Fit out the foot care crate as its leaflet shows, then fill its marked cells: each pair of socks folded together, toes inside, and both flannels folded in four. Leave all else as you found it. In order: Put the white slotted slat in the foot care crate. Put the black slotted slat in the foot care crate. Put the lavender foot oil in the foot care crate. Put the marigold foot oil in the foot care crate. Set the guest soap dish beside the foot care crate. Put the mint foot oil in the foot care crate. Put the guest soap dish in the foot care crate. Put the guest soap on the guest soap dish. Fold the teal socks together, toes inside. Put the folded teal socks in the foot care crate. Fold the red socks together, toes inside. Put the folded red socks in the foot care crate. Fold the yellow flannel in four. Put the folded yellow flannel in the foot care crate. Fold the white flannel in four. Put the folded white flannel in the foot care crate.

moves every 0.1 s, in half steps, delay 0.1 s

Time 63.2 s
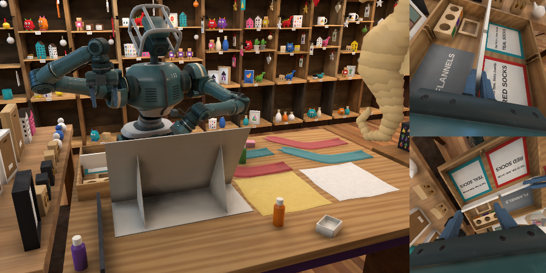C519 R406578552500600499599500513068e340555570 L457623553429566476468500595010e540593625

L500510500
L500510500
L500510500
L500512500
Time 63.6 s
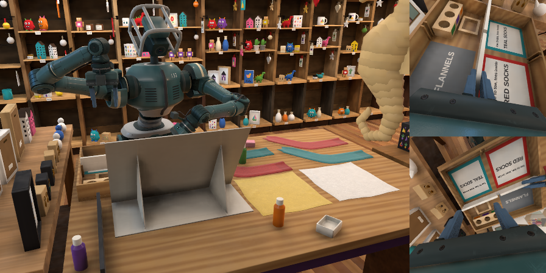C519 R406578552500600499599500513068e340555570 L457626553429566476468500595010e540595626

L500510500
L500510500
L500508500
L500508500
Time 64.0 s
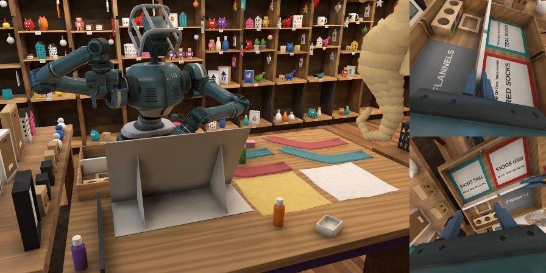C519 R406578552500600499599500513068e340555570 L457628553429566476468500595010e540596626

L500506500
L500504500
L500504500
hold
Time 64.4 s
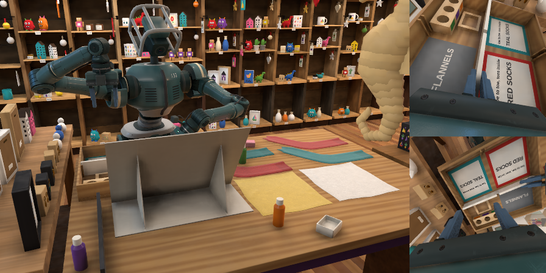C519 R406578552500600499599500513068e340555570 L457629553429566476468500595010e540597626

L500504500
L500504500
L500504500
hold
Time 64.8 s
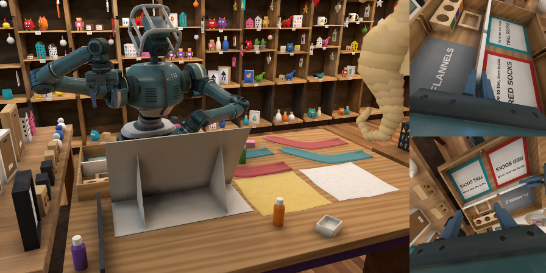C519 R406578552500600499599500513068e340555570 L457630553429566476468500595010e540597626

L500500500
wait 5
L500500500500500500521
hold
hold
hold
